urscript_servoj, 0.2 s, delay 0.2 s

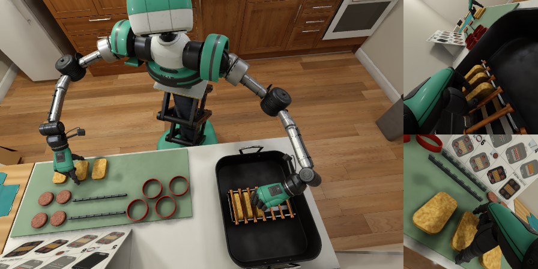R joints 73 58 -70 88 77 -51 2, 602 -266 28, 0 1 -100, 90 45 1, 72, tips 14 -12 123, 15 106 123, 6 44 74, -10 40 66, -21 39 60. L joints 40 69 -19 61 115 -80 -93, 515 512 64, 29 -9 -95, -39 90 -20, 6, tips 15 -32 124, 15 -61 125, 7 -45 64, -10 -42 57, -22 -41 52. Torso joints 243. Base. Camera 721 369 846, -48 -17 -86, -30 95 -2
servoj([1.2705, 1.0192, -1.2223, 1.5391, 1.3428, -0.8917, 0.0283]) # right
rq_move(64) # right
set_thumb([0.014, -0.012, 0.123]) # right
set_index([0.015, 0.106, 0.123]) # right
set_middle([0.006, 0.044, 0.074]) # right
set_ring([-0.010, 0.040, 0.066]) # right
set_little([-0.021, 0.039, 0.060]) # right
servoj([0.6965, 1.1956, -0.3290, 1.0619, 2.0089, -1.3936, -1.6165]) # left
rq_move(239) # left
set_thumb([0.015, -0.032, 0.124]) # left
set_index([0.015, -0.061, 0.125]) # left
set_middle([0.007, -0.045, 0.064]) # left
set_ring([-0.010, -0.042, 0.057]) # left
set_little([-0.022, -0.041, 0.052]) # left
set_torso([0.243])
set_base([0.000, 0.000, 0.0000])

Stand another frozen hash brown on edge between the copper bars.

servoj([1.2705, 1.0200, -1.2223, 1.5397, 1.3423, -0.8915, 0.0288]) # right
rq_move(123) # right
set_thumb([0.014, -0.002, 0.124]) # right
set_index([0.015, 0.094, 0.125]) # right
set_middle([0.006, 0.044, 0.073]) # right
set_little([-0.021, 0.039, 0.059]) # right
rq_move(245) # left
set_ring([-0.011, -0.042, 0.057]) # left
set_little([-0.021, -0.041, 0.051]) # left
set_base([0.000, 0.000, 0.0001])
